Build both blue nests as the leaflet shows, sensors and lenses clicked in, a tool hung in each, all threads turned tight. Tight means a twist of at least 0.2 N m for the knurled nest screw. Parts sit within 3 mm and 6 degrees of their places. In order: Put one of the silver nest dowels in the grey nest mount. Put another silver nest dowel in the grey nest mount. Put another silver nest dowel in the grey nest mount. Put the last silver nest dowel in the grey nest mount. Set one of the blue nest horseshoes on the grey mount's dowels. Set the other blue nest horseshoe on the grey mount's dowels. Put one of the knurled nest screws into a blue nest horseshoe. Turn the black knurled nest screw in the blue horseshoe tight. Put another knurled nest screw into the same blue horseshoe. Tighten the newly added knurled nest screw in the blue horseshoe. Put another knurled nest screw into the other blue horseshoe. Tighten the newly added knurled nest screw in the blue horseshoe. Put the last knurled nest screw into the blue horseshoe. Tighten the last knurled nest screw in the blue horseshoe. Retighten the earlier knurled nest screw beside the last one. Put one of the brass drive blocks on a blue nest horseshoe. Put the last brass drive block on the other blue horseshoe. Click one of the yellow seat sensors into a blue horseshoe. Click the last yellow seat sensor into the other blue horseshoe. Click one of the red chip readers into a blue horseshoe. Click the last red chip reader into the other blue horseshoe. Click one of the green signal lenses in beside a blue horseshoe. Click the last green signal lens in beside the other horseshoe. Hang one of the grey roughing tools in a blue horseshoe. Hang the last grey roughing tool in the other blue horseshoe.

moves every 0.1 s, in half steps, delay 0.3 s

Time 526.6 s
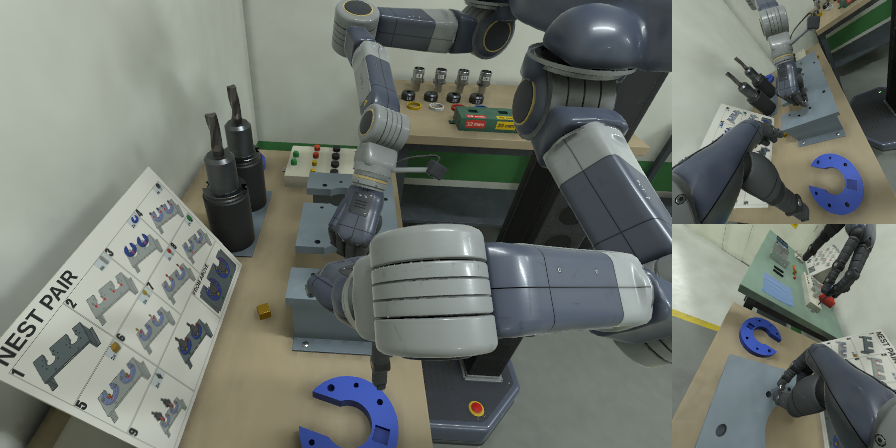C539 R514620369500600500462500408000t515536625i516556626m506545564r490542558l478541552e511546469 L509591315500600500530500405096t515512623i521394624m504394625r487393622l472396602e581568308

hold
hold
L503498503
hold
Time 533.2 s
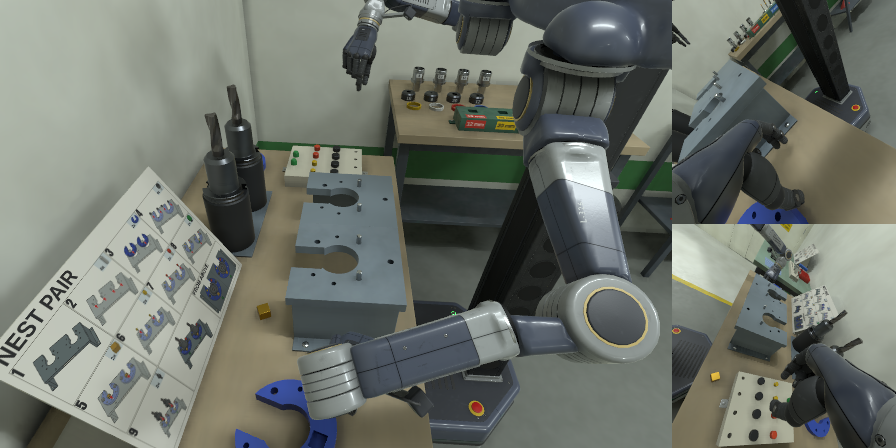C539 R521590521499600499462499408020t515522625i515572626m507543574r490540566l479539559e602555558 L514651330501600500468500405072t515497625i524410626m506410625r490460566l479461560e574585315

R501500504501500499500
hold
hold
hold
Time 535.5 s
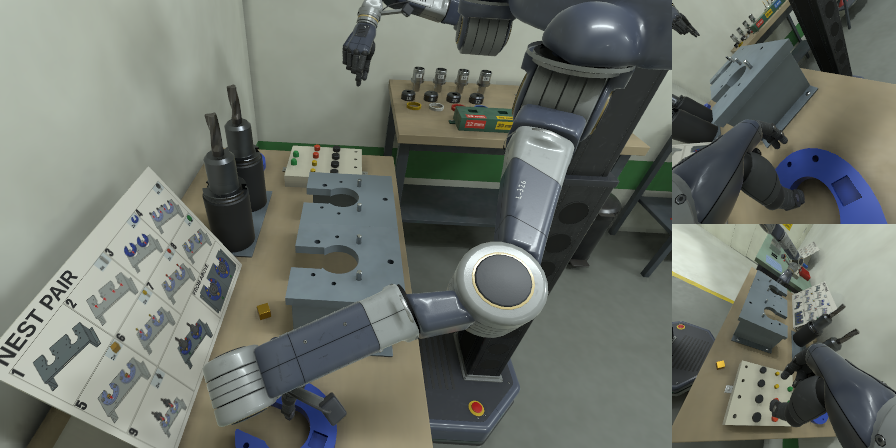C539 R521590526500600500462500408020t515522625i515572626m507543574r490540566l479539560e602555558 L489651328500600500465500406072t515497625i524410626m506410625r490460566l479461560e547579321

L501524501t500495500i500505500m500505500
L501528501t500496500i500505500m500505500
L501524501t500496500i500505500m500505500
L503516500t500496500i500505500m500505500
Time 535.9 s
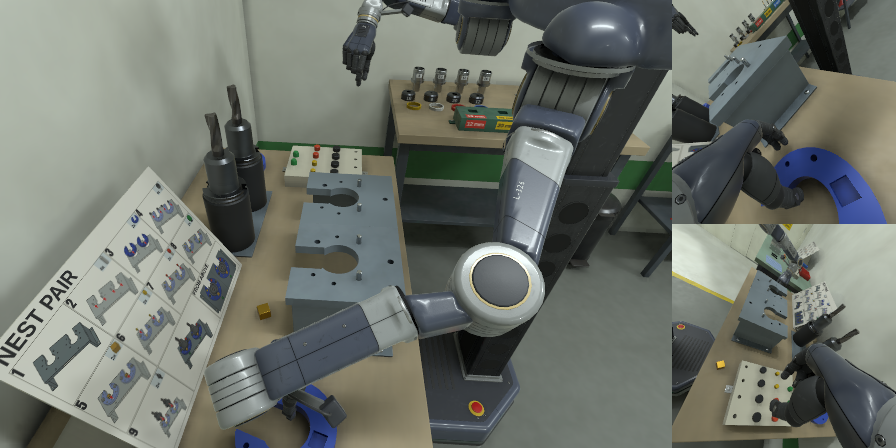C539 R521590526500600500462500408020t515522625i515572626m507543574r490540566l479539560e602555558 L489653328500600500465500406065t515493625i524413625m506414625r490460566l479461560e546580322

L501508499t500496500i500505500m500505500
Lt500496500i500505500m500505500
Lt500496500i500505500m500505500
Lt500496500i500505500m500505500
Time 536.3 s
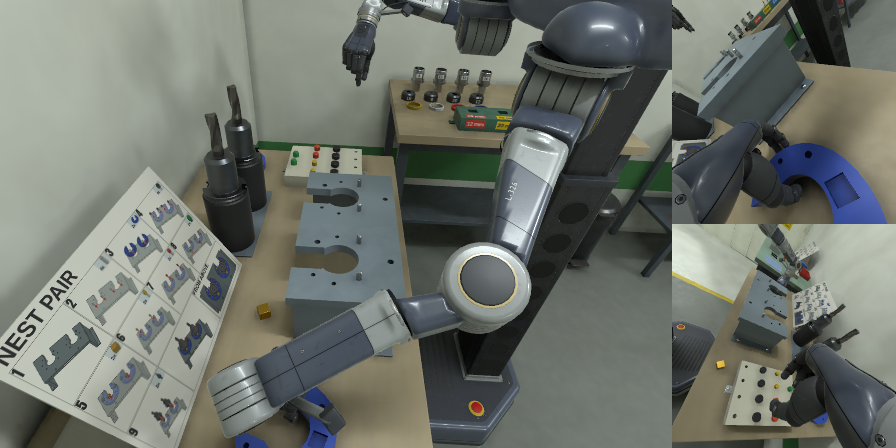C539 R521590526500600500462500408020t515522625i515572626m507543574r490540566l479539560e602555558 L489658328500600500465500406053t515488625i524420626m506420625r490460566l479461560e544582324

Lt500496500i500505500m500505500
Lt500496500i500501500m501500500
L503500500t500496500
Lt500495500
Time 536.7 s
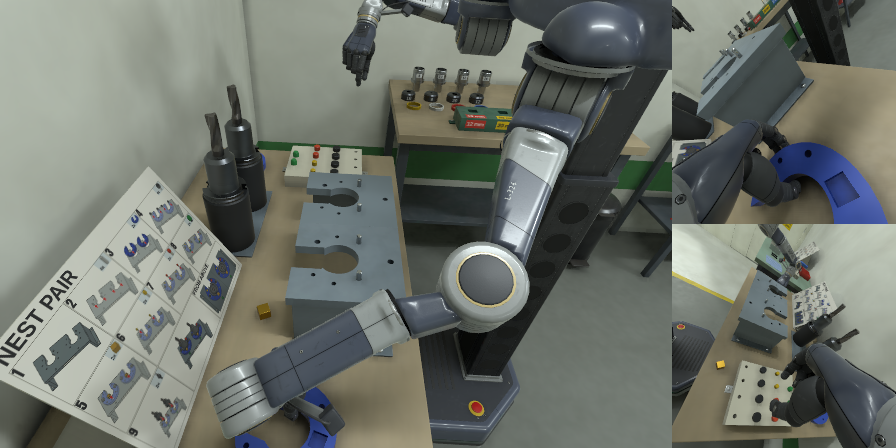C539 R521590526500600500462500408020t515522625i515572626m507543574r490540566l479539560e602555558 L489658328500600500465500406043t515484625i524425626m506426626r490460566l479461560e544582324

Lt500499500i500501500m500501500
Lt501485497i499509499m499508498r500500498l500500499
Lt502471491i498516496m499515495r500500497l500500497
Lt504461485i498520494m499519493l501500497
Lt504462486r500500497
Lt504462485i498521494m499519493r500500497l501499498
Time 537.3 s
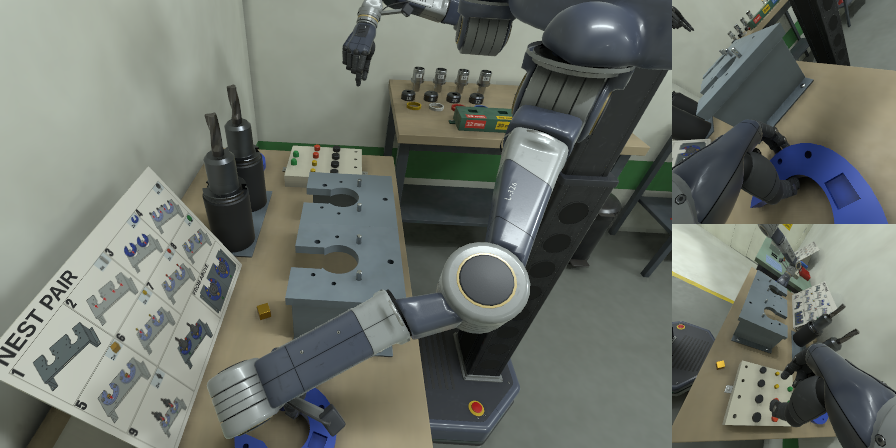C539 R521590526500600500462500408020t515522625i515572626m507543574r490540566l479539560e602555558 L489659328500600500465500406037t515479624i524427626m506427625r490460565l479461559e544582324

Ll500500498
Lr500500497l500500498
L501496501l500500498
L501486501r500500497l500499498
L501470499
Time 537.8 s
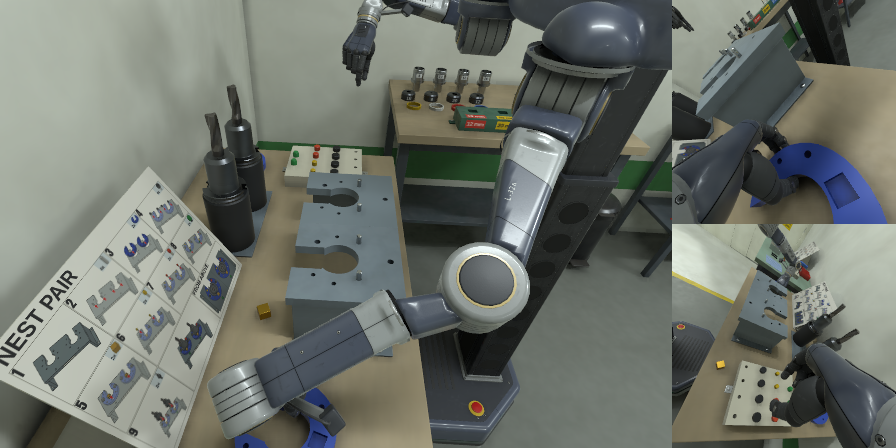C539 R521590526500600500462500408020t515522625i515572626m507543574r490540566l479539560e602555558 L489659328500600500465500406036t515478624i524427625m506427625r490460561l479460555e544582324

L501446499r500499498l500499498
L504426501500496500500e521472473
L504408507500492500500
L505398515500492500500m500518494r499499499l500499499
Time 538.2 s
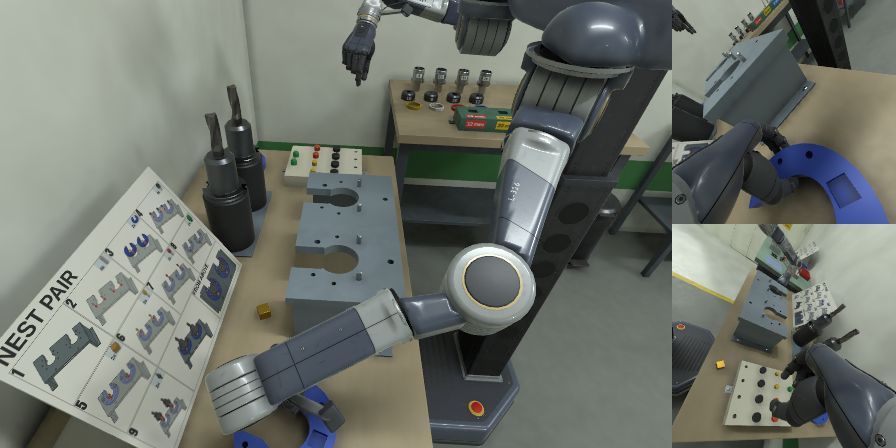C539 R521590526500600500462500408020t515522625i515572626m507543574r490540566l479539560e602555558 L489653328500600500465500406036t515479624i524428625m505428624r490460558l479459553e546581322

L508400530499490501500
L512406542497490500500e531478477
L517418558499490499500t503462485r500498499e525482483
L520432575500488500500e524494490
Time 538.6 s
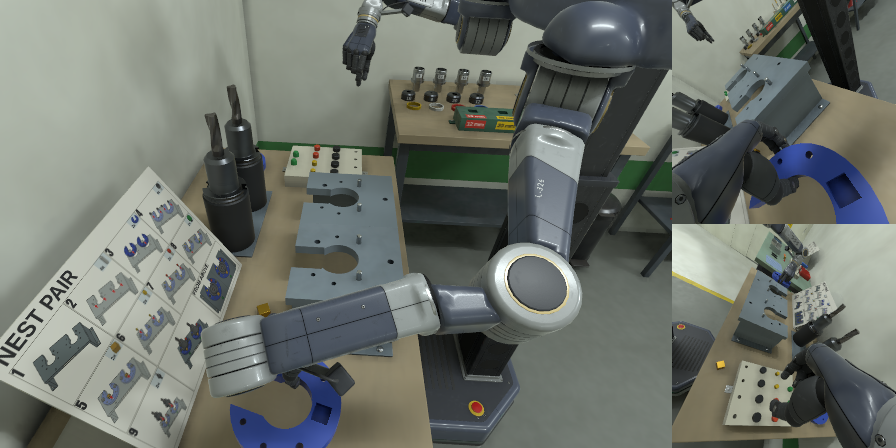C539 R521590526500600500462500408020t515522625i515572626m507543574r490540566l479539560e602554558 L490632332500600501471500404036t515479624i524428625m506428624r490458557l478458551e553575316

L523450586500488500500e521504495
L524466593500490500500e514510500
L524480596500490500500e507516504
L524488599500490500500e502518507
